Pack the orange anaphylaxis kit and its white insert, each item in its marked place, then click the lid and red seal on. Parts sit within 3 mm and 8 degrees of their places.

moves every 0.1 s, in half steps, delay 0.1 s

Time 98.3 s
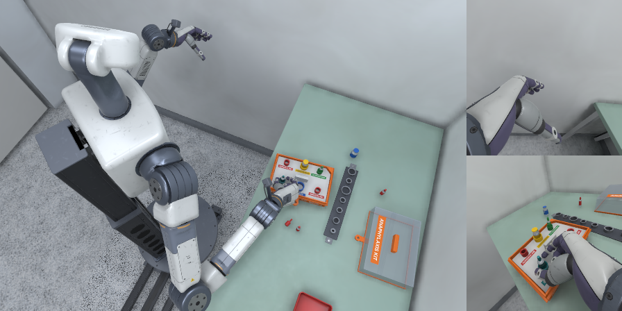C563 R540775369491564576599501510013t515527624i515567625m507543568r490540561l478540555e464745268 L467733495573567488483500401096t515512623i521394624m504394625r487393622l472396602e378763448

R500486500r500500502l501499504
R500474500m500501504r500500502
R500464500r500500502
R500462500r500500502
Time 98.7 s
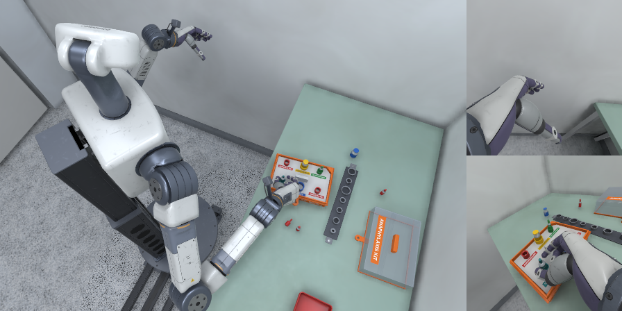C563 R540771369491564576599501510013t515527624i515567625m507543573r490540563l479539559e464744268 L467733495573567488483500401096t515512623i521394624m504394625r487393622l472396602e378763448

R500468500r500500502
R500478500r500500502
hold
hold
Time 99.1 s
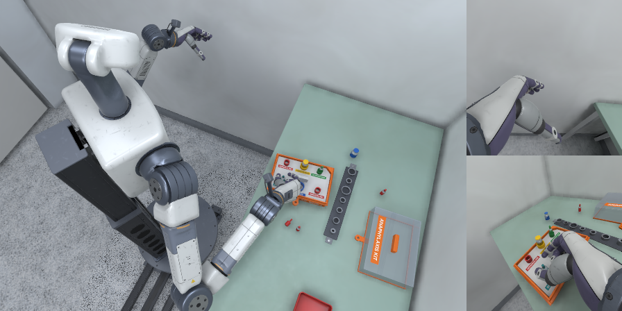C563 R541766369491564576599501510013t515527624i515567625m507543574r490540566l479539559e465744267 L467733495573567488483500401096t515512623i521394624m504394625r487393622l472396602e378763448

hold
R510480503
R528462506
R559470512
